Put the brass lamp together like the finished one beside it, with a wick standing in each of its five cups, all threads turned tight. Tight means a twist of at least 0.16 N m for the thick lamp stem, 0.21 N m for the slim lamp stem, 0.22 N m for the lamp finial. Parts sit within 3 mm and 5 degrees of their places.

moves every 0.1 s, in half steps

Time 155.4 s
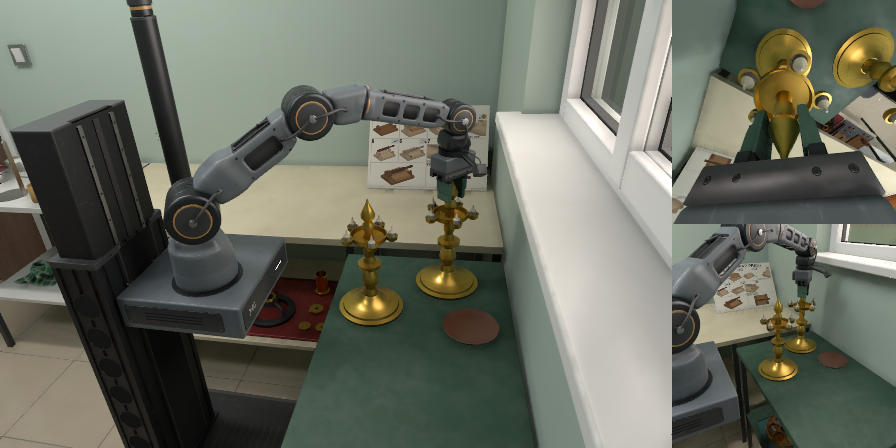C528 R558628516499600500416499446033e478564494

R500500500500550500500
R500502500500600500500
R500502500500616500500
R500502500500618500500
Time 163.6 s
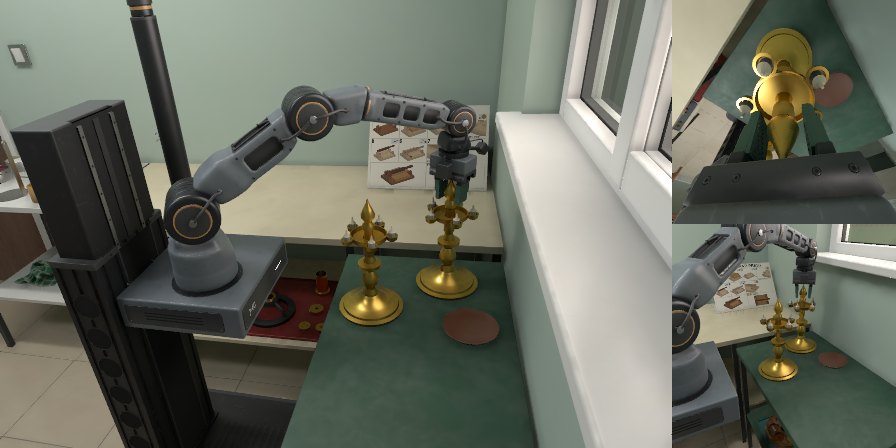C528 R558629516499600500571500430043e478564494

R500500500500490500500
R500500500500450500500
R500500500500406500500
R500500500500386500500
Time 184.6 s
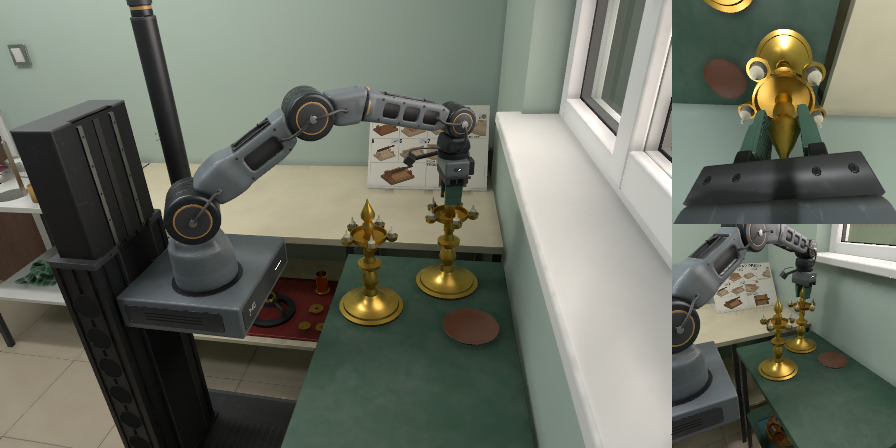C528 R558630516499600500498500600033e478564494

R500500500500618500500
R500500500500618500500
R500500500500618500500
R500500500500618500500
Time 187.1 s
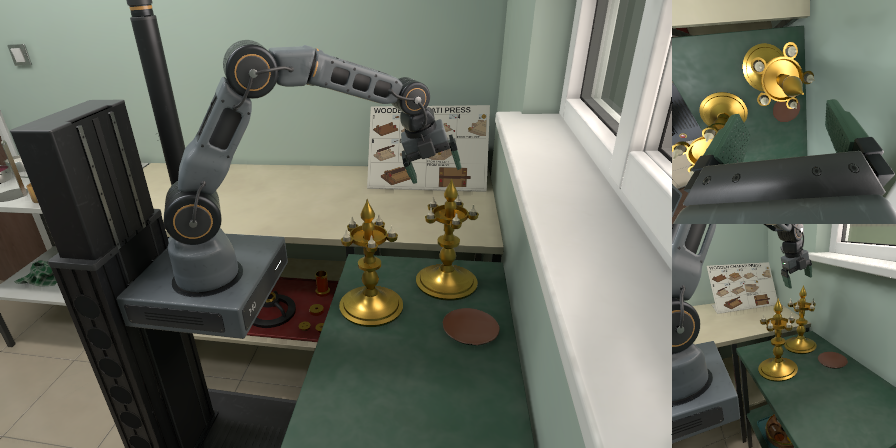C528 R547610513536593509593465487094e453539488

R438492483509500473500
R435492480509500473500
R444492484506500479500
R457494488503500482500
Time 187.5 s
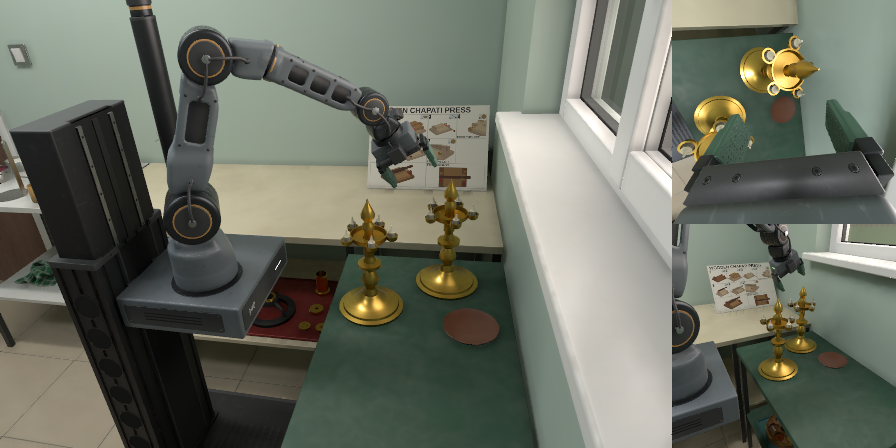C528 R534608510553584514585449485094e435531482

R477498492502500490500
hold
hold
hold
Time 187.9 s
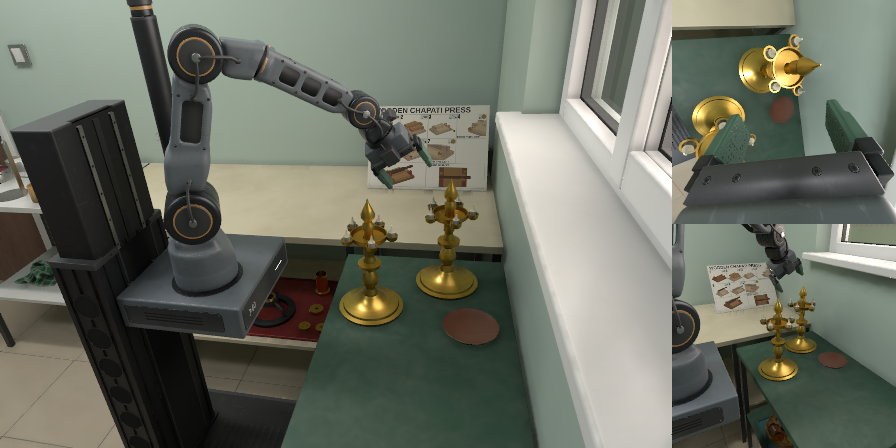C528 R532608509555582515583447484094e430530481

hold
hold
hold
hold
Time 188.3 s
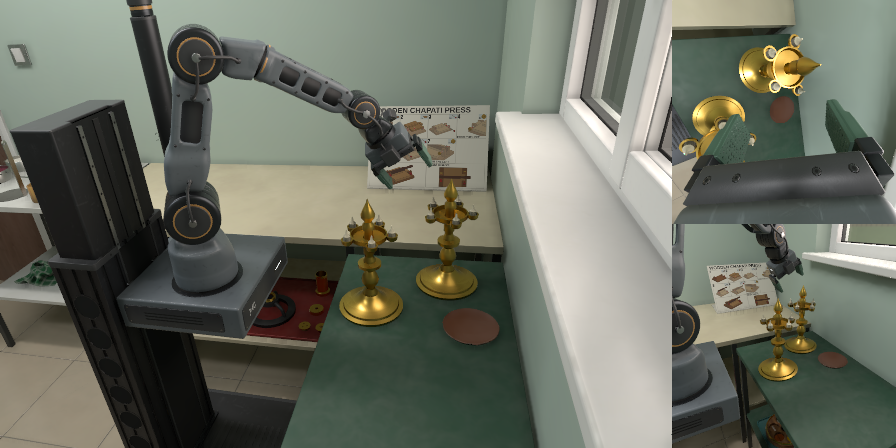C528 R532608509555582515583447484094e431530481

hold
hold
hold
hold
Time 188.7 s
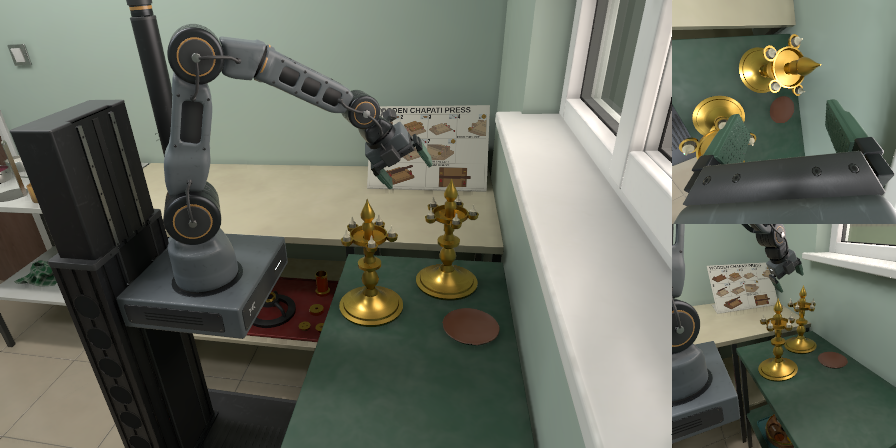C528 R532608509555582515583447484094e431530481

done
